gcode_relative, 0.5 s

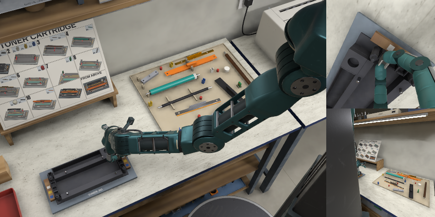R 523 173 54, 10 -6 -99, -91 41 -12, 79, tips 0 -116 131, 12 7 152, -12 7 153. Base. Camera 11 634 1252, 34 -49 -80, -81 -59 3

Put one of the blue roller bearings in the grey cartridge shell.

G91 G1 X0.2 Y0.1 Z-0.6 A0.0 B0.0 C0.0 S92.7
M100 (index) 13.5 7.8 3.1
M100 (middle) -9.3 5.2 1.7
